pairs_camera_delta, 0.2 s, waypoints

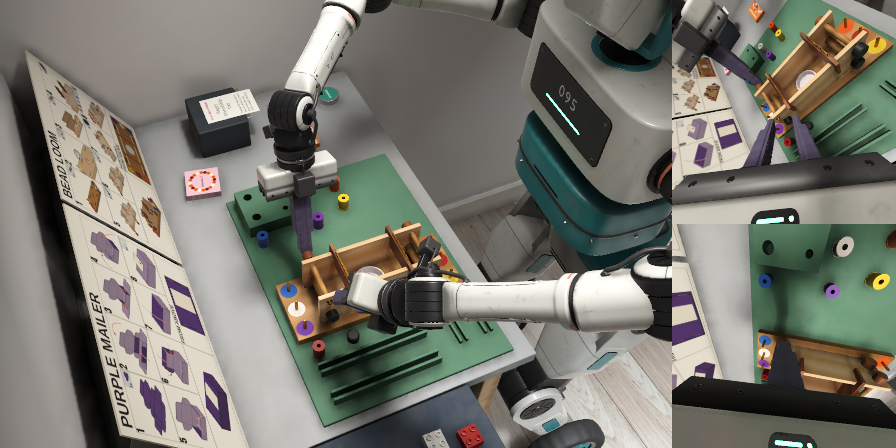R -56 37 1287, 6 85 53, 92 -25 29, 0. L 25 127 1168, -37 10 92, 88 34 32, 33. Base. Camera 1114, 0 -63 -78

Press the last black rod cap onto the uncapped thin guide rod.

R: position x=+0 y=+0 z=+1 rotation rx=-0.3 ry=+0.1 rz=-0.1 | L: position x=+1 y=+12 z=+16 rotation rx=+3.5 ry=+2.4 rz=-12.9 | base forward=+0 left=+0 turn_left=+0.0
